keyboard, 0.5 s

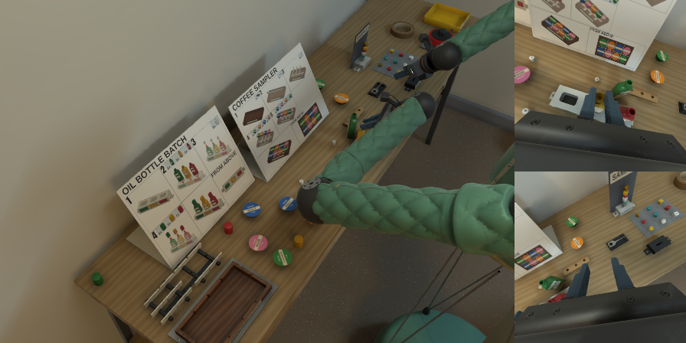R 502 1067 1382, -40 74 55, 81 0 58, 40. L 356 1131 1192, -65 68 34, 47 0 88, 17. Base. Camera 1270, -1 75 66, 100 1 0

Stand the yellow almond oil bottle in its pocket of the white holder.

L> f26 s1 x17
